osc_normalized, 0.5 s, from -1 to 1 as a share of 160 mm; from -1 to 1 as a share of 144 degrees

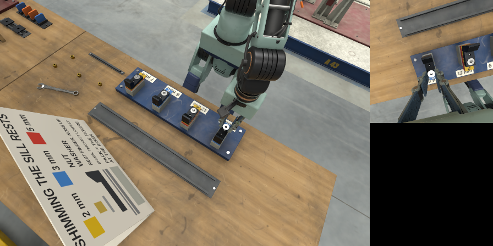R 395 183 111, -1 0 -100, 0 -100 0, 21. Base. Camera 752 194 689, -43 -20 -88, -55 83 8

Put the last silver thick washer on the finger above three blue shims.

[0.001, 0.001, -0.062, 0.000, 0.000, 0.000, 0.75, 0.000, 0.000, 0.000]
